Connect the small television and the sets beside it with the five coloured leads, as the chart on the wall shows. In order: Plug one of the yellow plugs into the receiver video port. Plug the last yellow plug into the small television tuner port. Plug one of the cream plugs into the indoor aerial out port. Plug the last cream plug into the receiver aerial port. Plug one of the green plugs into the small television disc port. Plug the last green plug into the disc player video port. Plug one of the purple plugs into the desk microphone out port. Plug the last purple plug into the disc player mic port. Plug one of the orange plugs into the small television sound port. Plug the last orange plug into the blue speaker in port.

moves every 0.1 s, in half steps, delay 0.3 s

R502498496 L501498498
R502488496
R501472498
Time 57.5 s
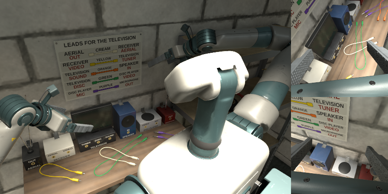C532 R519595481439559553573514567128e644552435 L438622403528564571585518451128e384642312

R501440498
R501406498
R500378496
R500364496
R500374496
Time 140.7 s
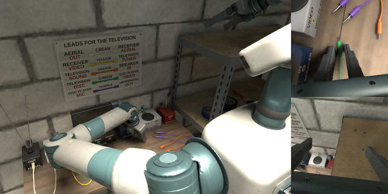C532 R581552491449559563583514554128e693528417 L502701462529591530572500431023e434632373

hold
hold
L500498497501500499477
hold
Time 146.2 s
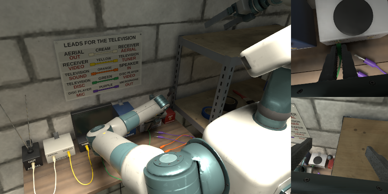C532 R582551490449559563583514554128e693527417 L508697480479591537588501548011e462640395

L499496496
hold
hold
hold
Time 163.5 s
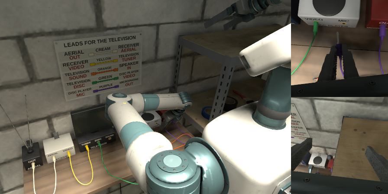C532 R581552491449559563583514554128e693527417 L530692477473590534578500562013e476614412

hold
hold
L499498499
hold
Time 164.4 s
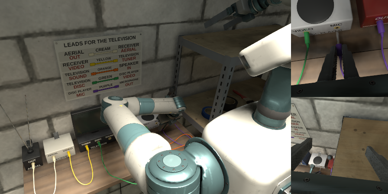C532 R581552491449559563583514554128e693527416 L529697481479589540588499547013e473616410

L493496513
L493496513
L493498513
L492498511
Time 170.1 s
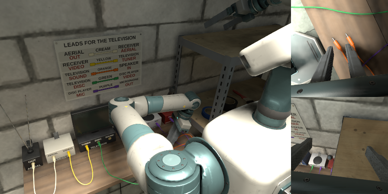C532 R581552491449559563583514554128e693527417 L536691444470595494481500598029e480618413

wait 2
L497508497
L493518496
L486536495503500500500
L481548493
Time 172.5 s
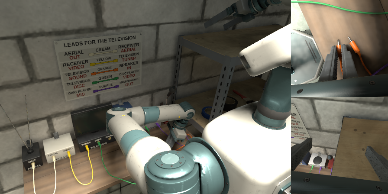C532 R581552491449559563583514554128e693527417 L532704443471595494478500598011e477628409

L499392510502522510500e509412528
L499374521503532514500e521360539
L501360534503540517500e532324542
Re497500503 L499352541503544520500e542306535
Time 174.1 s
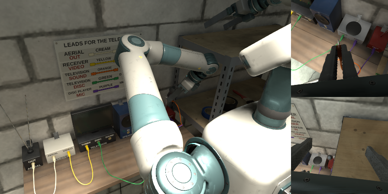C532 R581552491449559563583514554128e693527416 L533632464451582530550498587011e490556412

L450344497510526510500
L449344495510526510500
L450344494510526510500
L452344492510526510500
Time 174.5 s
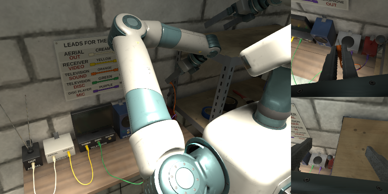C532 R581552491449559563583514554128e693527416 L529608467452577543566499576011e485540403

L452346492510526510500
L450346494511526508500e448450425
L450348494511526508500e451456425
L452354492510526507500e455462429
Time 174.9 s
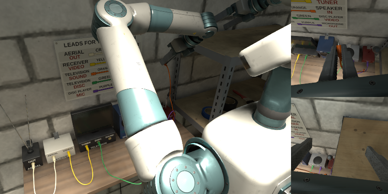C532 R581552491449559563583514554128e693527416 L521585467456572553576499565011e476530391

L460376492507522507500
L470404493506516506500
L482440496504510504500
hold
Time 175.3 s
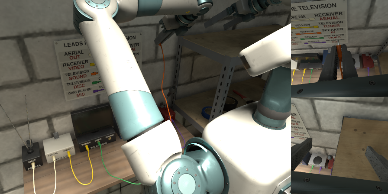C532 R581552491449559563583514554128e693527416 L514562466461567562584499554011e468522379

hold
hold
hold
hold
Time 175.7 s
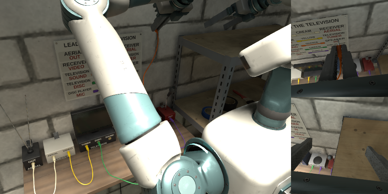C532 R581552491449559563583514554128e693527417 L510550466464565567588500548011e465520374

hold
hold
L500500494
hold
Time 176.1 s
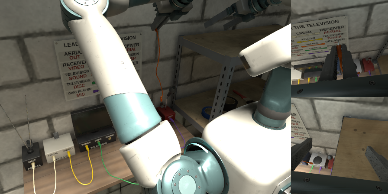C532 R581552491449559563583514554128e693527416 L510550466464565567588500548011e465520374

hold
hold
hold
hold
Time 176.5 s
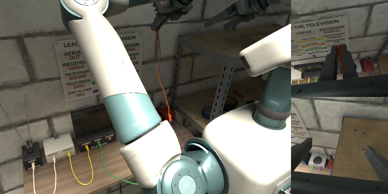C532 R581552491449559563583514554128e693527416 L510550466464565567588500548011e465520374

hold
L499498496
hold
hold
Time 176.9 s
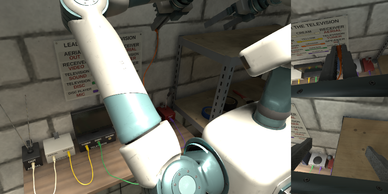C532 R581552491449559563583514554128e693527416 L510550466464565567588500548011e465520374

hold
hold
hold
hold
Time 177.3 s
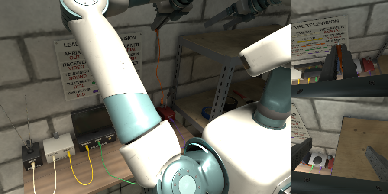C532 R581552491449559563583514554128e693527416 L510550466464565567588500548011e465520374

hold
hold
hold
hold
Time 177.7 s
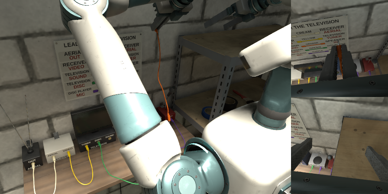C532 R581552491449559563583514554128e693527416 L510550466464565567588500548011e465520374

hold
hold
hold
hold
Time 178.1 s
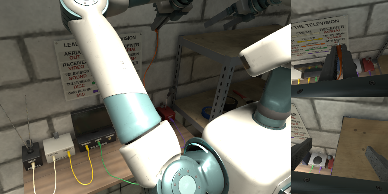C532 R581552491449559563583514554128e693527416 L510550466464565567588500548011e465520374

hold
hold
hold
hold
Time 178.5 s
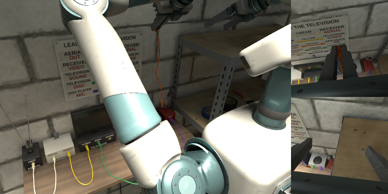C532 R581552491449559563583514554128e693527416 L510550466464565567588500548011e465520374

hold
hold
hold
hold
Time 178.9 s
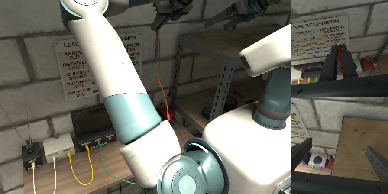C532 R581552491449559563583514554128e693527416 L510550466464565567588500548011e465520374

hold
hold
hold
hold
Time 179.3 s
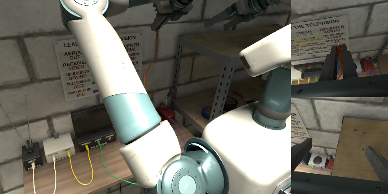C532 R581552491449559563583514554128e693527416 L510550466464565567588500548011e465520374

hold
hold
hold
hold
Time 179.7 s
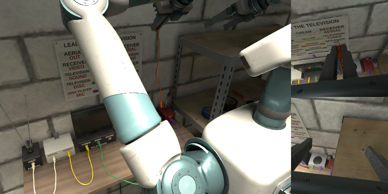C532 R581552491449559563583514554128e693527416 L510550466464565567588500548011e465520374

hold
hold
hold
hold
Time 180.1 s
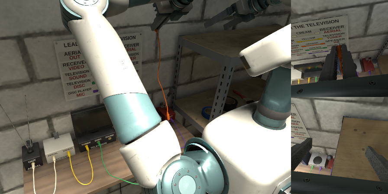C532 R581552491449559563583514554128e693527416 L510550466464565567588500548011e465520374

hold
hold
hold
hold
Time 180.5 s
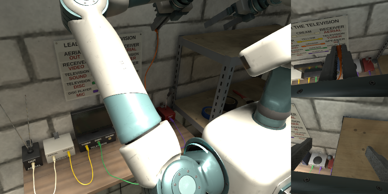C532 R581552491449559563583514554128e693527416 L510550466464565567588500548011e465520374

hold
L500516497499500499500
L500538500497500497500
L501578504491500494500
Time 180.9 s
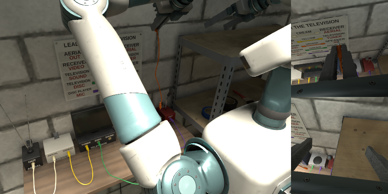C532 R581552491449559563583514554128e693527416 L510550466464565567588500548011e465520374

L500612508487500493500
L502638510484500490500
L503652511483500492500e481564551
L504656513481500490500e483570553
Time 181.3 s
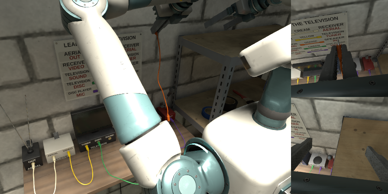C532 R581552491449559563583514554128e693527416 L510555466464566566588500548011e464522375

L504658510481500490500e484572551
L496656504483500489500
L484652496484500490500
L464646485486500492500
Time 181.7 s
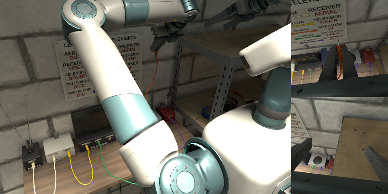C532 R581552491449559563583514554128e693527417 L511577469467573560588500548011e461531383

L449642473486502492500
L436638466487502493500e431582491
L430638460487500493500e428582483
L427636460487500493500e430580477
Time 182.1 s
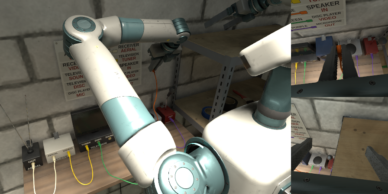C532 R581552491449559563583514554128e693527416 L509600469471579553588500548011e456543388

L429636459487500493500
L427636460487500493500
L427636460487500493500
L427636460487500493500e440586464
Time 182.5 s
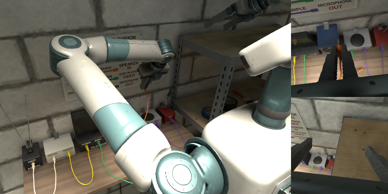C532 R581552491449559563583514554128e693527416 L499622465474584548588500548011e446555386

L426636459487500493500e446582461
L427634460489500495500
L429634459489500495500
L429634459489500495500
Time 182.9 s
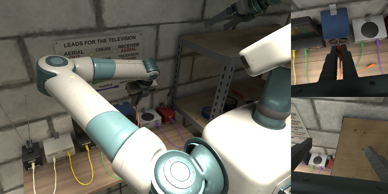C532 R581552491449559563583514554128e693527416 L488643459477588542588500548011e436568382

L427634460487500493500e458582454
L427636460489500492500e462578455
Re497496506 L427634463490500493500e470574460
L434626473491500494500e480568469
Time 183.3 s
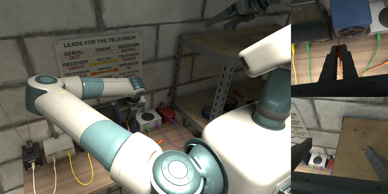C532 R581552491449559563583514554128e693528416 L477664453480591536588500547011e428581375

L445616485493500496500
L459590502
L472564509
L486536509
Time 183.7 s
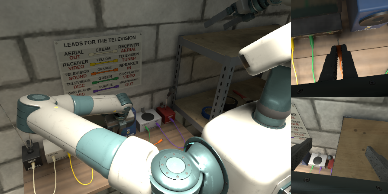C532 R581552491449559563583514554128e693527417 L466685448484594531588500548011e423592369

hold
hold
hold
hold
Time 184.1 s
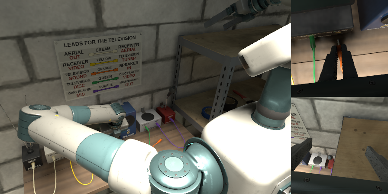C532 R581552491449559563583514554128e693528417 L461697449485595529588500548011e423599368

hold
hold
hold
L500498500
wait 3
L499498501
L497498506
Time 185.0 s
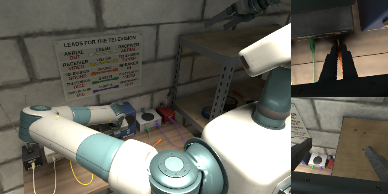C532 R581552491449559563583514554128e693528417 L461697450485595529588500548011e423600368

L496498510
L493498516
L492498517
L490498519
L489498517
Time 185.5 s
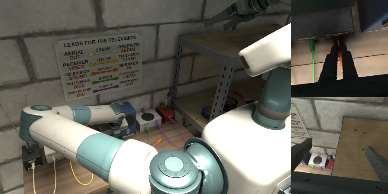C532 R581552491449559563583514554128e693528417 L461697450485595529588500548011e423600369

L490498516
hold
L494498509501500501510
L496498504501500501506
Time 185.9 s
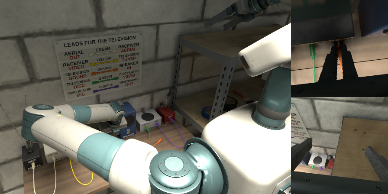C532 R581552491449559563583514554128e693528417 L459697453485595528588500548011e424600370

L497498503
hold
L501498496
L504498490
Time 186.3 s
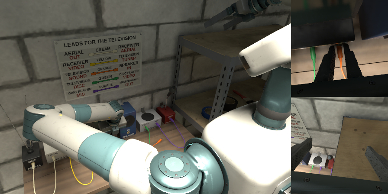C532 R581552491449559563583514554128e693528417 L458697455485595528588500548017e425600371

L505498486
L505498486
hold
hold
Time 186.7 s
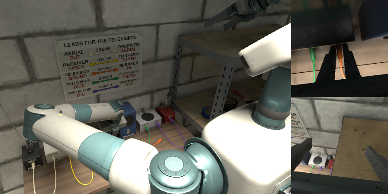C532 R581552491449559563583514554128e693528417 L459697455484595529588500548017e425600371

hold
hold
L500498497500500500483
hold
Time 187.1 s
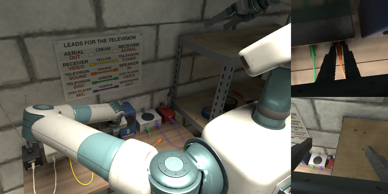C532 R581552491449559563583514554128e693528417 L459697453484595529588500548017e424601370

hold
hold
hold
L500498500
L497498503e503494506
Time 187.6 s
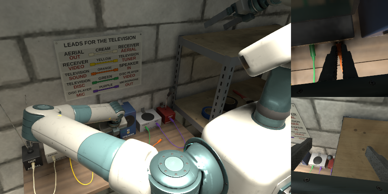C532 R581552491449559563583514554128e693528417 L459697453484595529588500548011e424600370

L496498507
L493498513
L492498514
L490498516
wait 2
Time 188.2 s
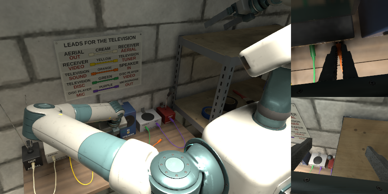C532 R581552490449559563583514554128e693528417 L459697454485595528588500548011e425600371

L496498504
L504498493
L505498489
hold
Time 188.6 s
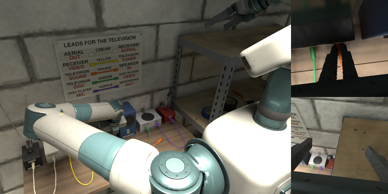C532 R581552490449559563583514554128e693528417 L458697455485595527588500548011e425600371

hold
hold
hold
hold
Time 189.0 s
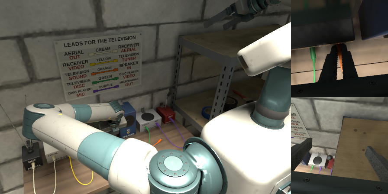C532 R581552491449559563583514554128e693528417 L458697455484594529588500548011e424600371

L500498497500500500500
hold
hold
hold
L500498497
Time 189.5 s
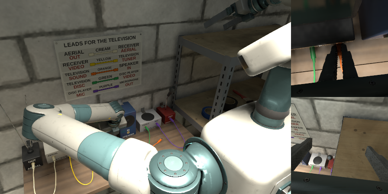C532 R581552491449559563583514554128e693528417 L459697455484594529588500548011e424600371

hold
hold
hold
L500498497500500500519
hold
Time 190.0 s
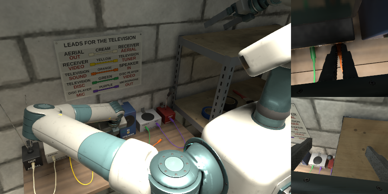C532 R581552491449559563583514554128e693528417 L459697455484594529588500548011e424600371

hold
hold
hold
L503490494
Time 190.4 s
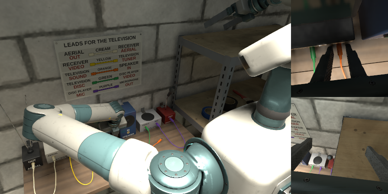C532 R581552491449559563583514554128e693528417 L459697455484594529588500548030e424600371

L507478487499500499500
L512456481500506497500
L517434477501516499500
L534430480501528499500
L556440488503540500500e496460493
L583462497503548500500
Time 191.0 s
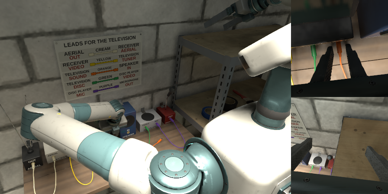C532 R581552491449559563583514554128e693528417 L460694453485594529588500547030e424599370

L603480505503554500500
L616494509503556500500
L623500511503556500500e531504549
L623504511503556500500e535504550
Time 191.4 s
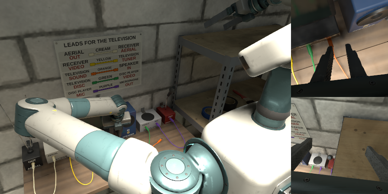C532 R581552490449559563583514554128e693528417 L468685452491594533596499528030e422593368

L625504509504556499500e539504554
L625504509503556497500e539506554
L627504509503556497500e543506559
L625504509504556499500e549506559
